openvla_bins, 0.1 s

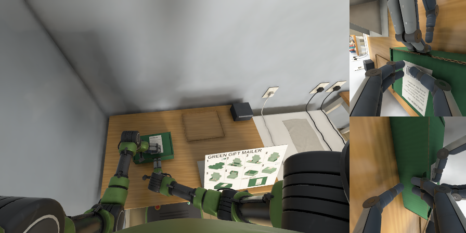R -101 279 970, -12 -39 91, -8 -91 -40, 14, tips 0 -16 145, 12 15 146, -12 15 147. L -107 202 956, 69 31 65, -72 40 57, 9, tips 0 12 144, 12 -14 146, -12 -14 146. Base. Camera 1023, 0 -51 -86

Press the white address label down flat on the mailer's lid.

128 128 128 128 128 128 30 128 128 128 128 128 128 128 128 128 128 128 128 128 128 128 46 128 130 128 128 128 128 128 128 128 128 128 128
